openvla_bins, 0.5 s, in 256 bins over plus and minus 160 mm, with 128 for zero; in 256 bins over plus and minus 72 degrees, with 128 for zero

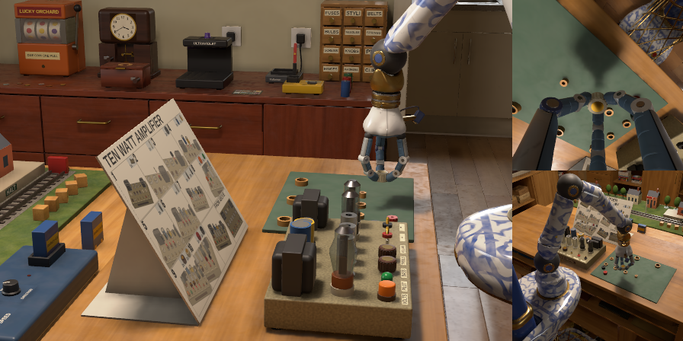R 267 7 1705, -1 95 31, -3 30 -95, 20, tips 0 -18 146, 16 10 146, -15 9 146. Base. Camera 594, 0 -96 -30

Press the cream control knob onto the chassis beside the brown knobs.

130 146 39 128 123 127 10 128 128 127 128 128 128 127 128 128 128 128 128
